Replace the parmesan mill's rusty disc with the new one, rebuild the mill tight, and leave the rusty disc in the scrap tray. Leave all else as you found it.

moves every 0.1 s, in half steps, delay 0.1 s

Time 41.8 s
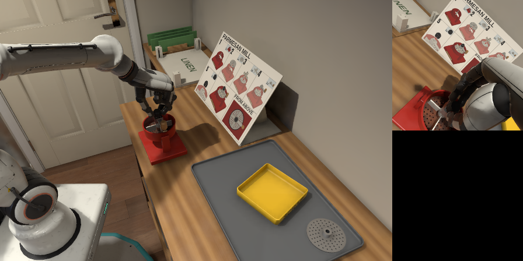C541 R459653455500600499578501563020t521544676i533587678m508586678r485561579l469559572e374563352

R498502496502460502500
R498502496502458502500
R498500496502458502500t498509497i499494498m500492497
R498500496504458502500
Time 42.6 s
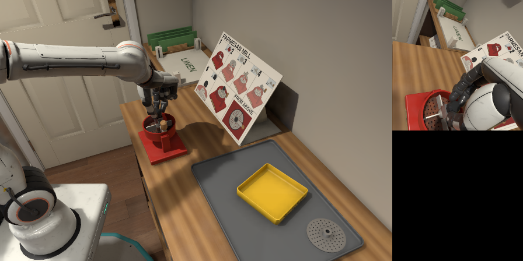C541 R459653455501600499523500597021t520544676i533586678m509586678r485561579l469559572e378562360

R500498498502438504500
R500498498500430504500
R500498498500420504500
R500498498500414504500
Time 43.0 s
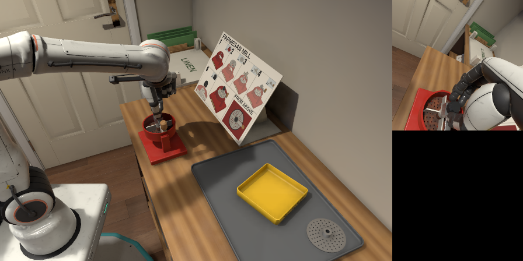C541 R459653455502600500474501597021t519543676i533585677m509586678r485561579l469559572e391562369

R500500498500412504500t502511498i500496499
R500498498500432504500
R500498498500468504500
hold
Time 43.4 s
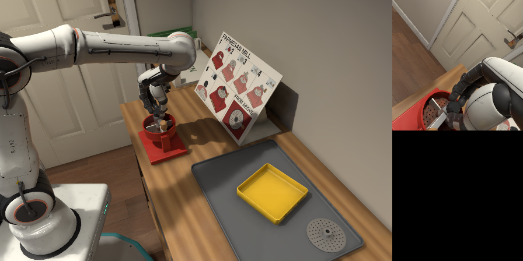C541 R459653455502600501427501568020t520543676i534585678m509585678r485561579l469559572e403565378

hold
Rt500507498i499498499m500495498
hold
hold
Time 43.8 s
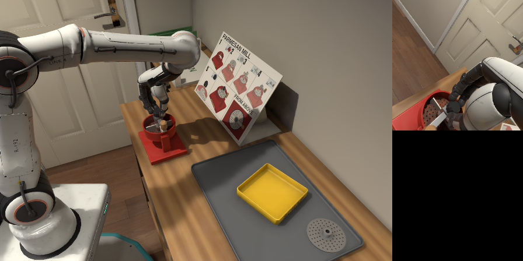C541 R459653455501600501427500568021t520543676i534585677m509586678r485561579l469559572e404565378

R496500498
hold
hold
hold
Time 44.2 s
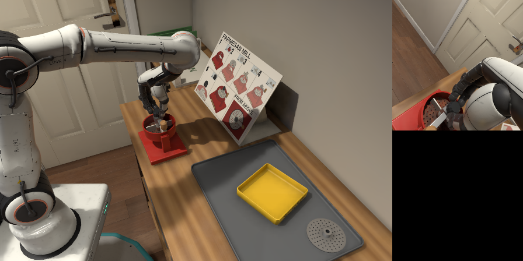C541 R459654455500600500427500568021t520543676i533585677m509585678r485561579l469559572e404565378

R498496498
R498492498
R498488498t502508498
R498488498
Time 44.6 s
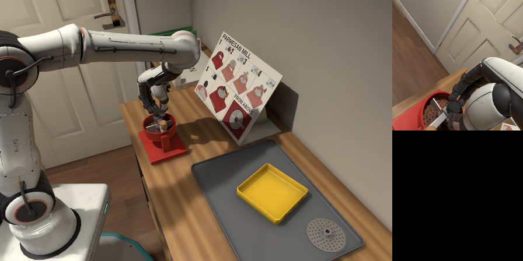C541 R458653455500600500427500568021t520543676i533585677m509585678r485561579l469559572e404565378

R498490498
hold
hold
hold
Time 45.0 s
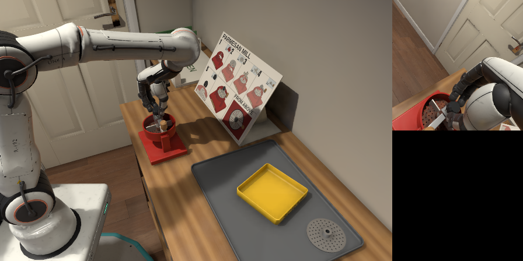C541 R458651455500600500427500568021t521543676i533586677m509585678r485561579l469559572e403565378

R500480500
R501462508500502500500
R502456536500508500500
R505466569498512500500
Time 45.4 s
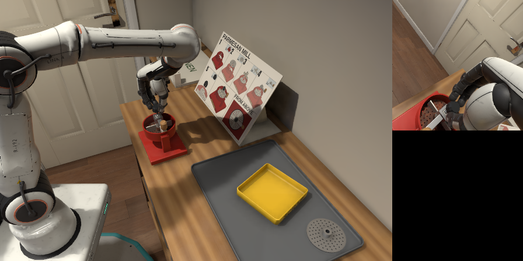C541 R459646456500600500428500569021t521543676i533586677m509585678r485561579l469559572e403565378

R508480593498518500500t500510498i500496499m500494498
R511494604500520500500t500511497
R511506610502522500500i499496499m500493497
R511514610504526498500
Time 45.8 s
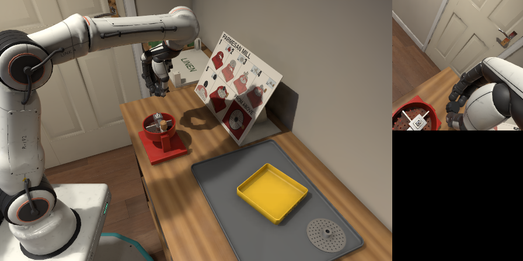C541 R460643477499600498437501578021t521543676i534585677m509586678r485561579l469559572e410569388

R510534600504528496500
R507556587504530496500
R505582565504530496500
R504598543506530497500
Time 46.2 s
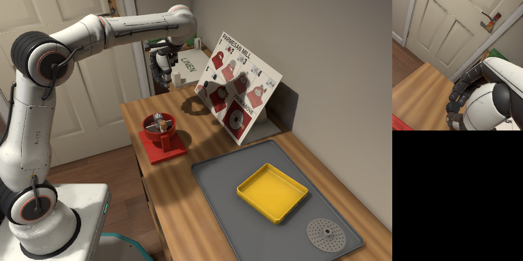C541 R462652498499600497455502589021t521543676i533586677m509585678r485561579l469559572e414574397

R502606520506528497500
R499608506504526498500
R498604500504522498500
R498592496504518496500
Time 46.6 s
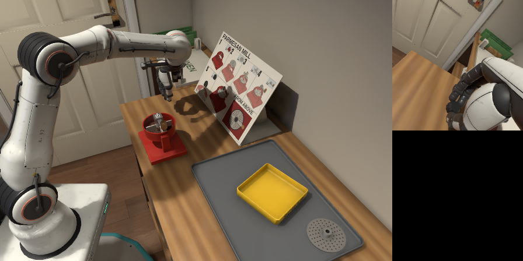C541 R463675503499600498473501596021t521543676i533586677m509585678r485561579l469559572e414575400

R498566496502514496500
R498544496502510498500
R498520496
R500506496t501509498i500497499
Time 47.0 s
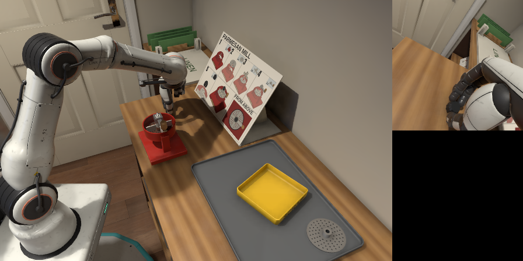C541 R462688503499600499482500598021t521543676i533586677m509585678r485561579l469559572e415576401

R500498498500500498500t501507499i500498500m500495498
hold
Rt500508498
hold
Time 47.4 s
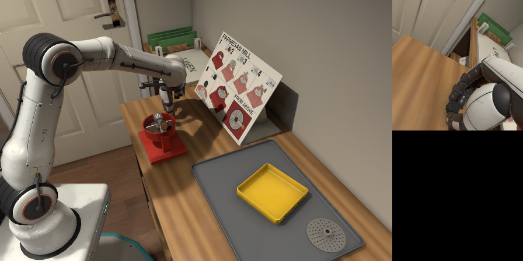C541 R463688503500600500482500598021t521543677i534586678m509585678r485561579l469559572e415576401

R498502498
R500506498
R500508498
R500508498
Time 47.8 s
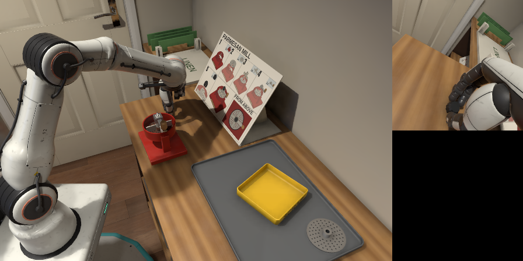C541 R463690503500600500482500598021t521543676i534586678m509585678r485561579l469559572e415576401

R500508498
R500506498500500498500
R498498498500500500500t500509498i499497499
R498498498500500500500m499494498
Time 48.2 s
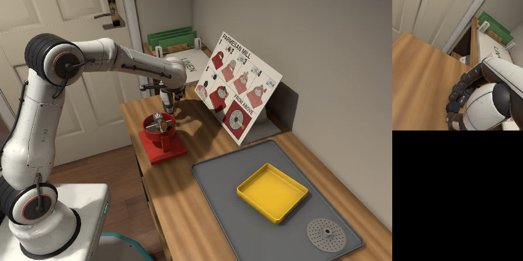C541 R463691503501600500482500598021t521543676i534586678m509585678r485561579l469559572e416576401

R498498498
hold
hold
hold
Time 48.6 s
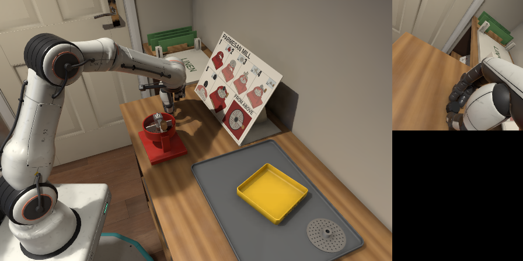C541 R463690502500600500482500598021t521543676i534586678m508585678r485561579l469559572e415576401

Rt500506499i500498499m500496499
Rt500501500i500499500m500499500
Rt500499500i500501500m500501500
Rt500499500i500502500m500502500
Rt500498500i500502500m500502500
Rt500498500i500503500m500503500
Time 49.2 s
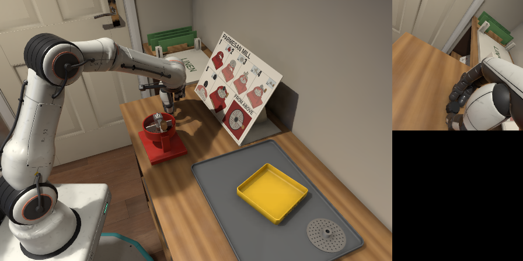C541 R463690502500600500482500598025t521541677i534588678m508587678r485561579l469559572e415576401

Rt500495500i500507500m500507500r500499502l500499502
Rt500497500i500506500r501495505l501496504
Rt501499500r500497508l500498506
Rr500499505l501499504
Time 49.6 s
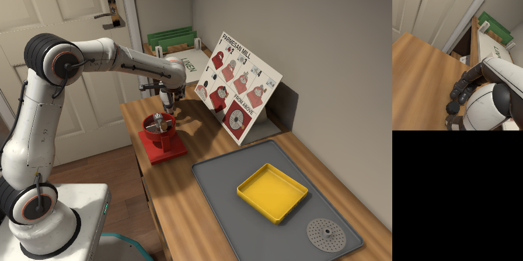C541 R463690502500600500482500598035t521537677i534594678m508594678r486557584l469556576e415576401

R500492498r500500504l501499508
R500478498r500500503
R500458498500502500500r500500503
R498438498500510500500r500500503
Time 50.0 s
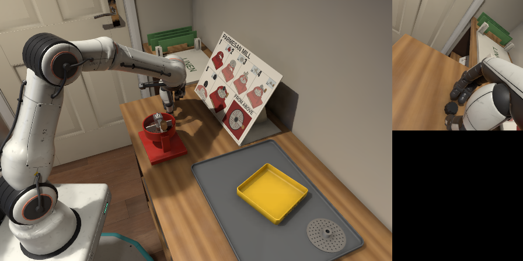C541 R463686502500600500483500598035t521538677i534594678m508594678r486557590l469555584e414575400

R498420500500522500500r500500503
R498404500500536500500r500500503l501500501
R498398498498546500500
R497398494498548500500
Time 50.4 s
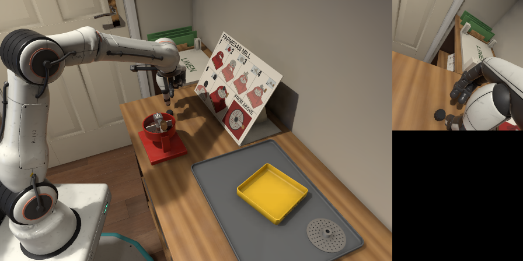C541 R463664502499600500512500599035t521538677i534594678m508594678r486557593l470555585e406569392

R497406488498548498500r500500501
R497416474498552498500
R496424457498552498500
R493442435498552498500
